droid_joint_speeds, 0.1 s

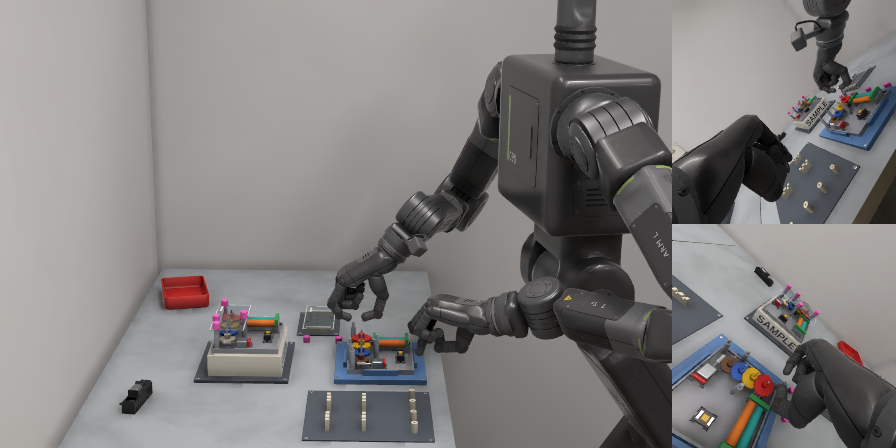R joints 8 41 -53 134 -6 -86 67, 311 -153 62, 6 0 -100, 99 -8 6, 7, tips 18 31 107, 18 62 108, 6 44 74, -10 40 66, -22 39 60. L joints -21 54 -46 139 -49 -32 64, 249 100 106, 52 -25 -82, -64 53 -56, 0, tips 21 -44 80, 17 -48 125, 6 -44 74, -10 -40 66, -22 -39 59. Torso joints 357. Base. Camera 614 1689 762, -14 -95 -27, -99 14 0

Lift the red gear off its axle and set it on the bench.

[-0.01, -0.12, -0.07, -0.04, -0.09, -0.04, -0.03, 0.93, 0.000, 0.000, 0.000, 0.000, 0.000, 0.000, 0.000, 0.000, 0.000, 0.000, 0.000, 0.000, 0.000, 0.000, 0.000, 0.00, 0.00, 0.00, 0.00, 0.00, 0.00, 0.00, 1.00, 0.000, 0.000, 0.000, 0.000, 0.000, 0.000, 0.000, 0.000, 0.000, 0.000, 0.000, 0.000, 0.000, 0.000, 0.000, 0.000, 0.000, 0.000, 0.00]
